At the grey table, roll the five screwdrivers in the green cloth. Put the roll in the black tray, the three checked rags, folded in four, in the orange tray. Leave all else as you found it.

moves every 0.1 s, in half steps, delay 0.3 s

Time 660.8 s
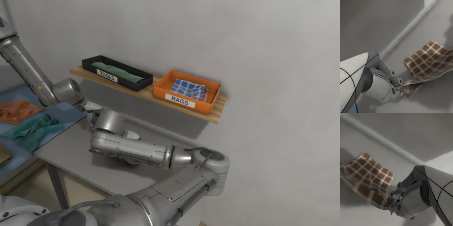C535 R478655386494599487559514579000t517541634i527551635m506551636r489552632e544602329 L435651419493599487437485423000t517457635i527448635m507446637r488449632e363531398

R520464476494492503500t502521492 L510458459495492506500t503476490e511468485
R520464478494492503500t502521492 L509456461495492506500t503476490e509470485
R518464477495492506500t502521492 L511458463495492506500t503476490e507470485
R518464479495492506500t502521492 L511460465495492506500t503476490e509474485
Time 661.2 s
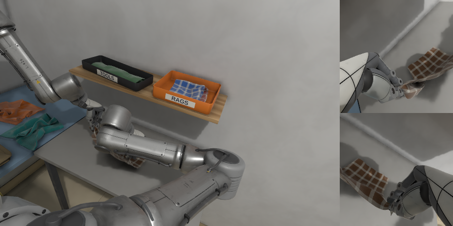C535 R482648380492598483555519581000t517541634i528551635m506551636r489552632e550597324 L437643410491598482443481420000t517457635i527448635m507446637r488449632e364524395

R518464481494492503500t502521492 L511458467496492504500t503476490e507474485
R518464483494492503500t502520492 L509458469496490504500t503476490e503478486
R514464483496492504500t502520492 L506460472494490505500t503476490e501482490
R513464485496492504500t502520492 L506462474494492505500t503476490e501488492
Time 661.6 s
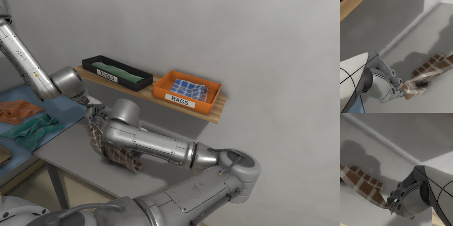C535 R486641376490597479550524584000t517541634i528551635m506551636r489552632e555591320 L439634403489597479448476418000t517457635i527448635m507446637r488449632e365518391

R513464487494492503500t502520492 L506462474496492504500t503476490e499490494
R513464487494492503500t502520492 L506462474496492504500t503476490e496494496
R513464487496492504500t502520492 L506462478495492506500t503476490e503488492
R513466489496494504500t502520492 L506464478494492505500t503476490e511478485
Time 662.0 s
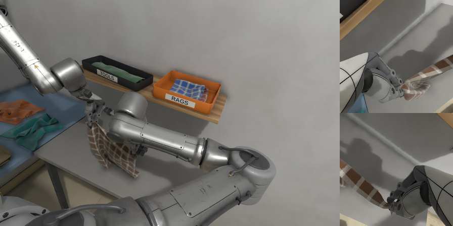C535 R489634373489596475544528585000t517541634i528551635m506551636r489552632e559585316 L441626398488596474455472415000t517457635i527448635m507446637r488449632e364515389

R513466489494494503500t502520492 L506464478496492504500t503476490
R511470491496494504500t502520492 L504468480496492504500t503476490
R507476493498494504500t502520492 L503476486498494504500t503476490
R502486496498496502500t502520492 L501486492t503476490
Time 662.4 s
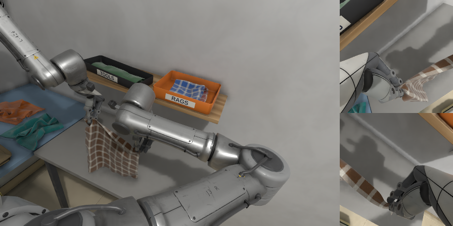C535 R492627371487595470539532586000t517541634i528551635m506551636r489552632e562580312 L442619393487595470461467414000t517457635i527448635m507446637r488449632e364511386

R500494498t502520492 Lt503476490
Rt502520492 L498498500498500500500t503476490
Rt502520492 Lt503476490
Rt502520492 Lt503476490
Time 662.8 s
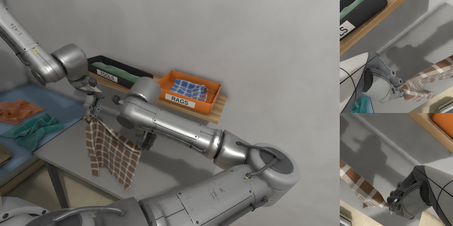C535 R493624370487594469536534587000t517541634i528551635m506551636r489552632e563578311 L443616391486594469464466413000t517457635i527448635m507446637r488449632e365508384

Rt502520492 Lt503476490
Rt502520492 Lt503476490
Rt502520492 Lt503476490
R496498498t502520492 L496500500t503476490
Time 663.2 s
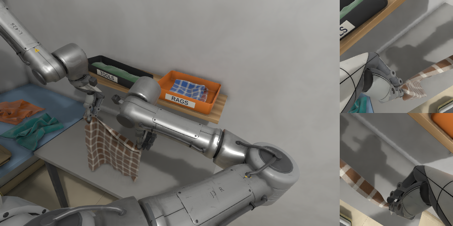C535 R493624370487594469536534587000t517541634i528551635m506551636r489552632e563578311 L443616392486594468463465414000t517457635i527448635m507446637r488449632e365508384

Rt502520492 Lt503476490
Rt502520492 Lt503476490
Rt502520492 Lt503476490
Rt502520492 Lt503476490
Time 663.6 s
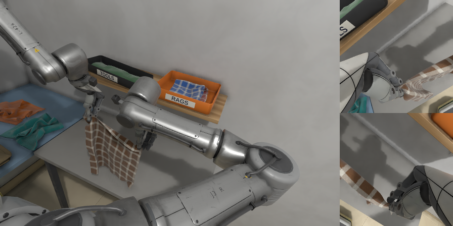C535 R493624370487594469536534587000t517541634i528551635m506551636r489552632e562578311 L442616392486594468463465414000t517457635i527448635m507446637r488449632e365509384

Rt502520492 L498498498t503476490
Rt502520492 Lt503476490
Rt502520492 Lt503476490
Rt502520492 Lt503476490
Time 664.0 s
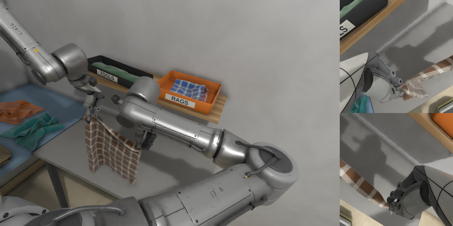C535 R493624370487594469536534587000t517541634i528551635m506551636r489552632e562578311 L442616392486594468463465414000t517457635i527448635m507446637r488449632e365509384

Rt502520492 Lt503476490
Rt502520492 Lt503476490
Rt502520492 Lt503476490
Rt502520492 Lt503476490
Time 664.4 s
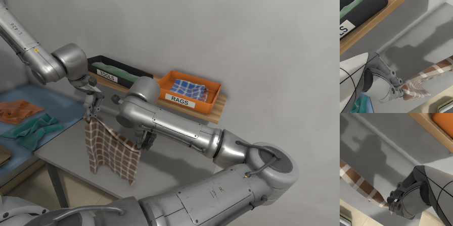C535 R493624370487594469536534587000t517541634i528551635m506551636r489552632e562578311 L442616392486594468463465414000t517457635i527448635m507446637r488449632e365509384

Rt502520492 Lt503476490
Rt502520492 Lt503476490
Rt502520492 Lt503476490
Rt502520492 Lt503476490
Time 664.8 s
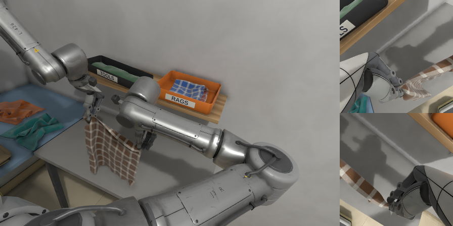C535 R493624370487594469536534587000t517541634i528551635m506551636r489552632e562578311 L442616392486594468463465414000t517457635i527448635m507446637r488449632e365509384

Rt502520492 Lt503476490
Rt502520492 Lt503476490
Rt502520492 Lt503476490
Rt502520492 Lt503476490
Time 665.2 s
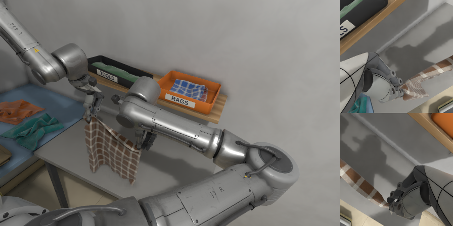C535 R493624370487594469536534587000t517541634i528551635m506551636r489552632e562578311 L442616392486594468463465414000t517457635i527448635m507446637r488449632e365509384

Rt502520492 Lt503476490
Rt502520492 Lt503476490
Rt502520492 Lt503476490
Rt502520492 Lt503476490
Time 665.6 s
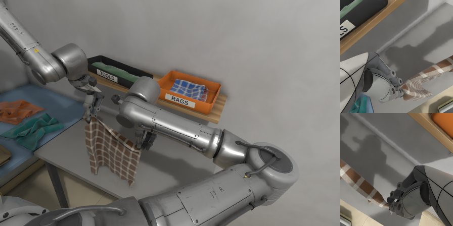C535 R493624370487594469536534587000t517541634i528551635m506551636r489552632e562578311 L442616392486594468463465414000t517457635i527448635m507446637r488449632e365509384

Rt502520492 Lt503476490
Rt502520492 Lt503476490
Rt502520492 Lt503476490
Rt502520492 Lt503476490
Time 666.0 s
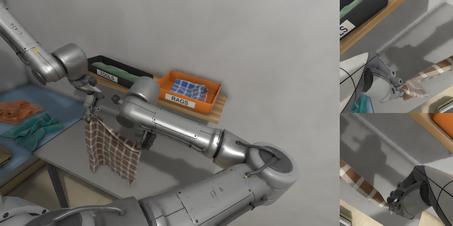C535 R493624370487594469536534587000t517541634i528551635m506551636r489552632e562578311 L442616392486594468463465414000t517457635i527448635m507446637r488449632e365509384

Rt502520492 Lt503476490
Rt502520492 Lt503476490
Rt502520492 Lt503476490
Rt502520492 Lt503476490
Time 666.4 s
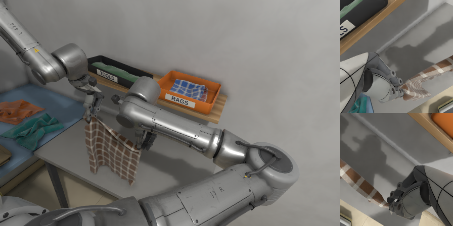C535 R493624370487594469536534587000t517541634i528551635m506551636r489552632e562578311 L442616392486594468463465414000t517457635i527448635m507446637r488449632e365509384

Rt502520492 Lt503476490
Rt502520492 Lt503476490
Rt502520492 Lt503476490
Rt502520492 Lt503476490
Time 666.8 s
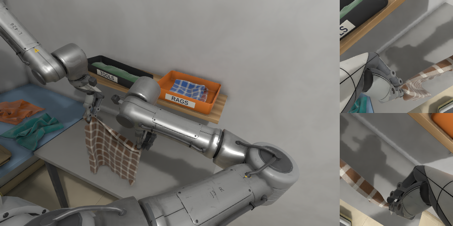C535 R493624370487594469536534587000t517541634i528551635m506551636r489552632e562578311 L442616392486594468463465414000t517457635i527448635m507446637r488449632e365509384

Rt502520492 Lt503476490
Rt502520492 Lt503476490
Rt502520492 Lt503476490
Rt502520492 Lt503476490
Rt502520492 Lt503476490
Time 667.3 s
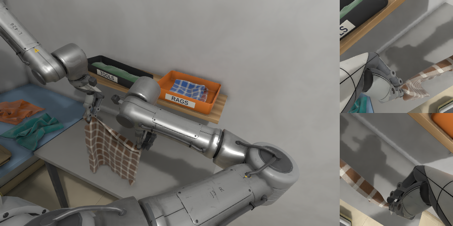C535 R493624370487594469536534587000t517541634i528551635m506551636r489552632e562578311 L442616392486594468463465414000t517457635i527448635m507446637r488449632e365509384

Rt502520492 Lt503476490
Rt502520492 Lt503476490
Rt502520492 Lt503476490
R498496498t502520492 L498498498502500500500t503476490
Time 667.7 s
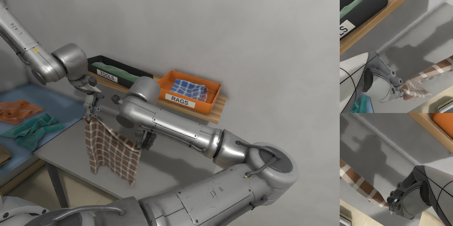C535 R493624370487594469536534587000t517541634i528551635m506551636r489552632e562578311 L442616392486594468463465414000t517457635i527448635m507446637r488449632e365509384

R498492498t502520492 L498498498502500502500t503476490
R500488498t502520492 L498500498t503476490
R500484498t502520492 L498500498502500504500t503476490
R500482498t502520492 L498500498502500504500t503476490
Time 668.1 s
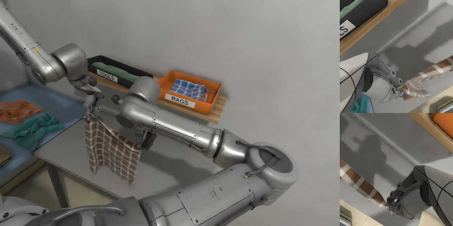C535 R493623370487594469536534587000t517541634i528551635m506551636r489552632e562577311 L442616392486594469464466413000t517457635i527448635m507446637r488449632e365508384

R498482498t502520492 L498500498502500504500t503476490
R498482498t502520492 L498500498502500504500t503476490
R498482498t502520492 L498500498504500504500t503476490
R500482498t502520492 L498500498504500504500t503476490
